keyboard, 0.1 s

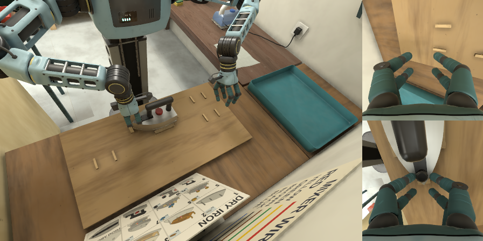R -113 618 396, 11 99 4, 36 0 -93, 26, tips 18 -21 131, 19 21 131, -19 21 131, -19 -21 131. L 268 572 497, 21 91 -37, -45 43 79, 40, tips 19 28 131, 19 -28 131, -19 -28 131, -19 28 131. Base. Camera 1507, 11 83 54, 99 -13 0

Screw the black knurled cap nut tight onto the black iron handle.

R> d4 r1 s2 k1 q11 j1 x1
